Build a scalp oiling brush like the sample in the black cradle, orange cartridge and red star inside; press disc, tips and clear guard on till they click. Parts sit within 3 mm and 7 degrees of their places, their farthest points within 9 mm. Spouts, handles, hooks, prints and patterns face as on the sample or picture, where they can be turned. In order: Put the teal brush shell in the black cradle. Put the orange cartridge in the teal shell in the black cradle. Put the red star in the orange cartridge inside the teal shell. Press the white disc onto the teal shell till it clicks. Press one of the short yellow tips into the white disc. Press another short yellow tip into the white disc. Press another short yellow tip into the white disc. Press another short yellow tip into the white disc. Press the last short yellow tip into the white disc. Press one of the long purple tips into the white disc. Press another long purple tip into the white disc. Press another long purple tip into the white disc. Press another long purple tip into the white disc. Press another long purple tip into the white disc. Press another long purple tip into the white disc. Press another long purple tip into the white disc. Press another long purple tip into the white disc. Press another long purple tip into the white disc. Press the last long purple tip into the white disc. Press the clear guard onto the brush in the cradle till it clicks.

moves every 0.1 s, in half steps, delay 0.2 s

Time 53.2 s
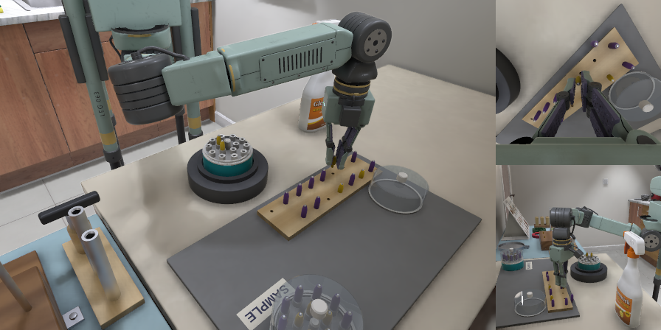C538 R544595387500600500600500498009e458552365

R399448496499470502500e405462501
R396456497501470503500e401464505
R396464497501470503500e406484504
R399476496501470503500e409504503
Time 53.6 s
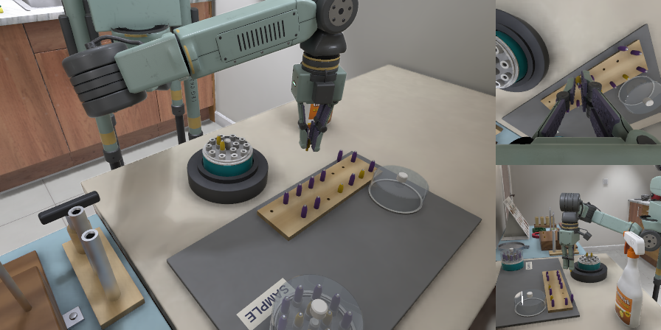C538 R527586386501600499599499516009e439546364

R399486496501468503500e399492514
R404500498501470503500e401500517
R411512498502470501500e409504521
R436524499502476501500e426502521
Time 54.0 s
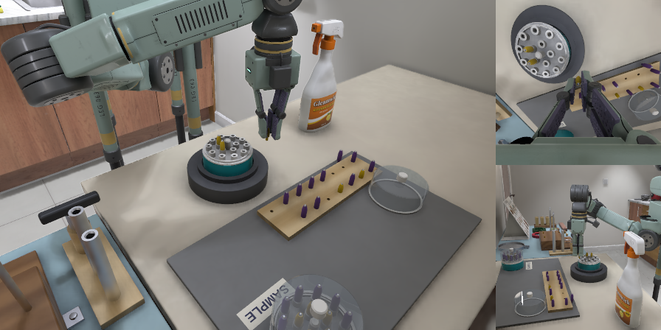C538 R504581385501600499592500540009e419546366

R462526499502482501500e455504513
R485518499499490502500e487504504
hold
R500500500
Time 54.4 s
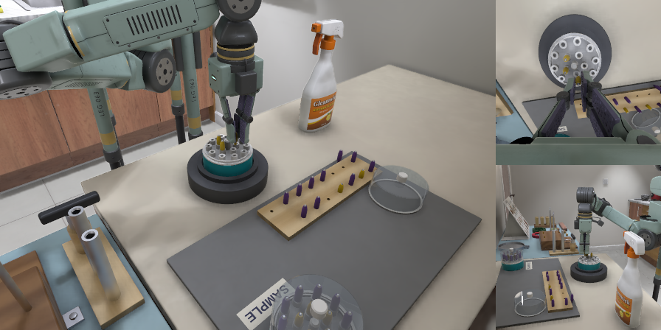C538 R495585385500600500585500552009e408547369

hold
hold
hold
R499504502
R499508502
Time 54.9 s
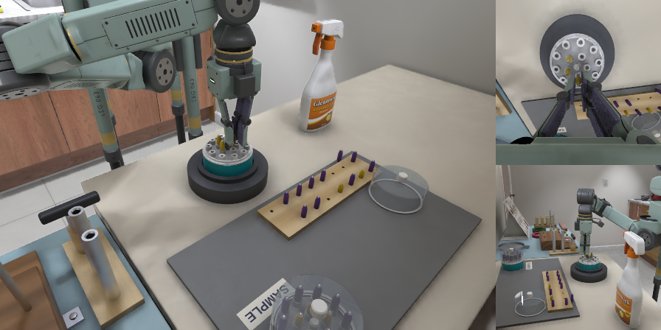C538 R495585385500600500585500552009e409547369

R499512502
R499514502
R500512500
R503512499
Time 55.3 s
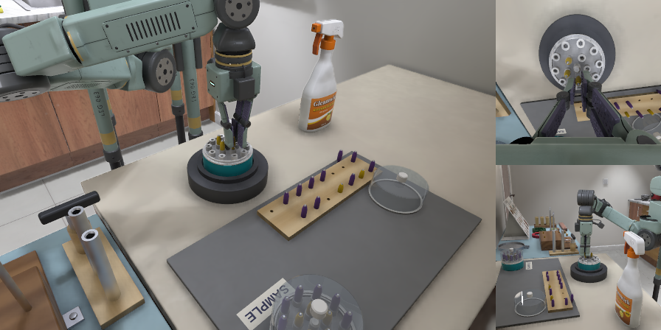C538 R495587385500600499585500552009e408548368

R502518501
R500522500
R499518502
hold
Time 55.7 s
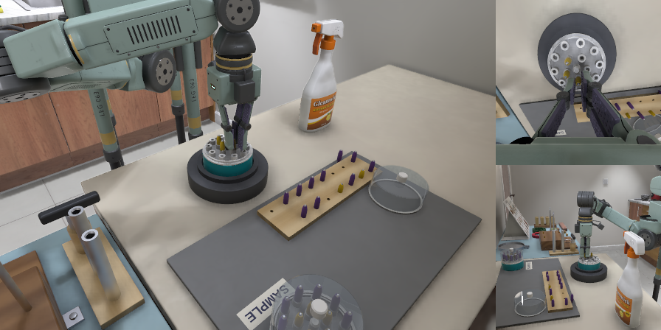C538 R495589385500600499585500552009e408548368

hold
R499506502
R499502502502500501510
R499500502502500501504
hold
R500500500
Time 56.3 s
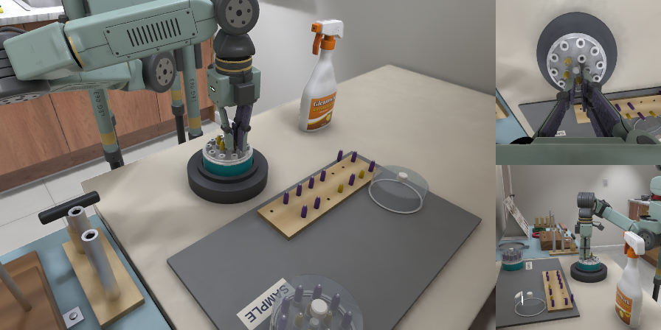C538 R495589385500600500586500552011e408549368

R500496500
R503476499
R505456498500498500500
R523454494500494500500
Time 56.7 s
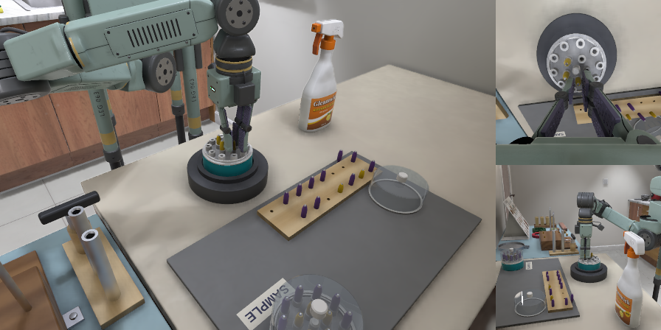C538 R495587385500600500585500552013e409548368

R546466490500490500507
R571484484500486500500
R587502479500486500500
R592516477500486500500
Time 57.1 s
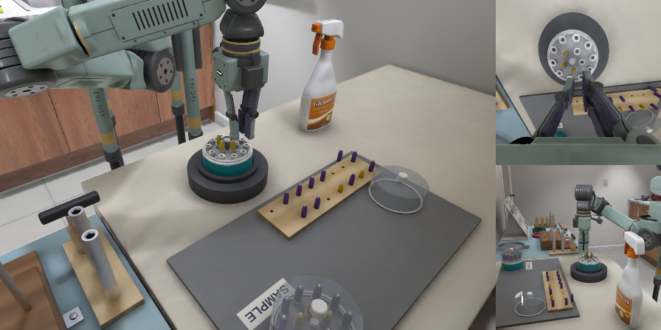C538 R501580383500600500583500556016e418544367

R595526477498486499500
R594534478498486499500
R596540479499486497500
R594544478499486497500
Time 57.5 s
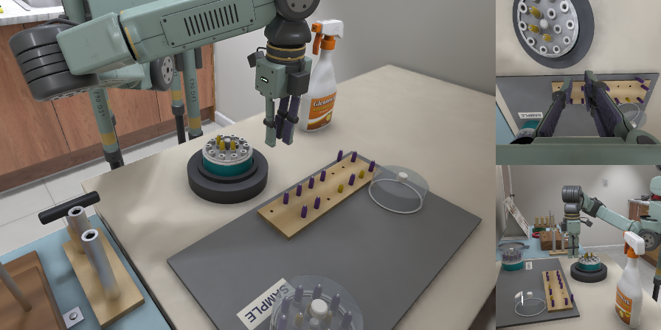C538 R523585379499600501576500565020e437546364

R594546478499486497500
R591544479498486499500
R584542480498486499500
R559536485498488499500
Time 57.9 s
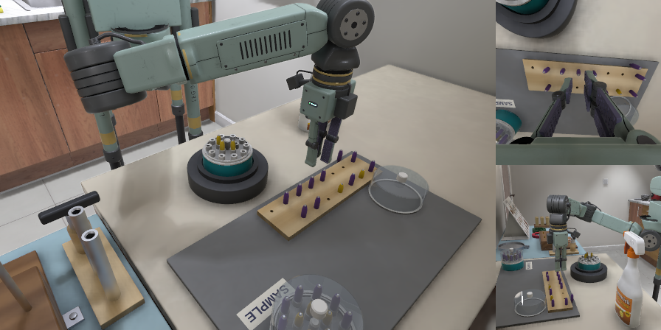C538 R540592375500600501570500572020e455551364

R534530490499492497500
R513518496499496497500
hold
R500500500
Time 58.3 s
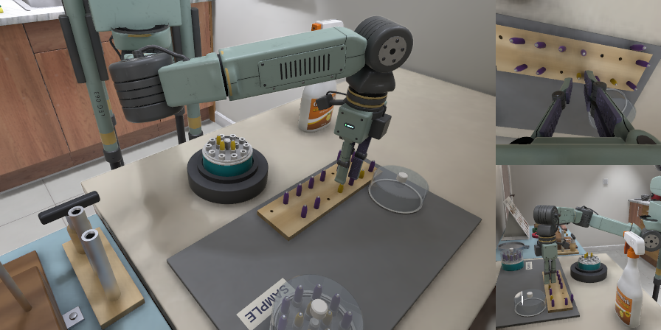C538 R551599373500600501564500577020e462554365

hold
R500502500
R500510500
R500520500
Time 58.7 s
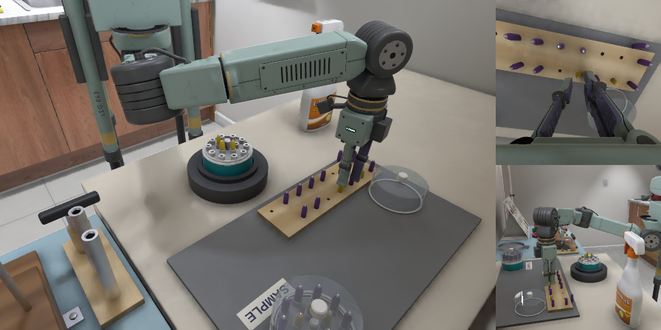C538 R551600373500600500564500577020e462554365

R500522500
R500520500
R500512500
hold
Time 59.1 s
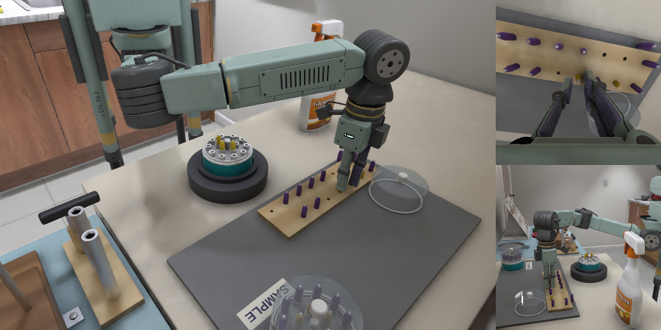C538 R551604373500600500564500577020e462556365

hold
R500500500500500500480
hold
hold
hold
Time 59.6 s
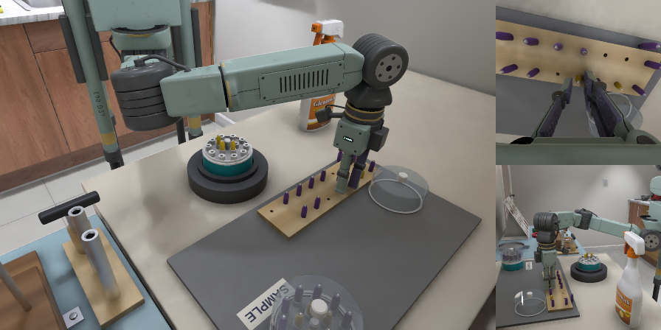C538 R551604373500600500564500577013e462556365

hold
hold
hold
hold
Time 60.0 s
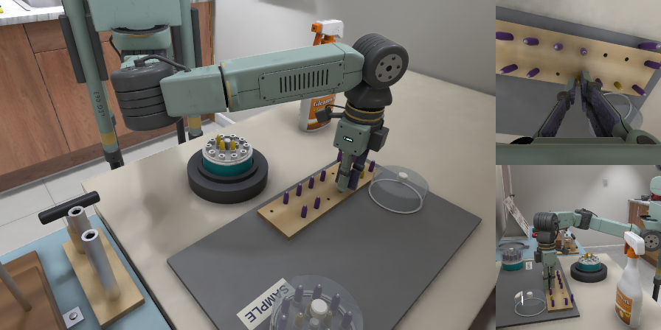C538 R551604373500600500564500577008e462556365

R500492500
R500478500
R496464500500498500500
R488454505500496500500
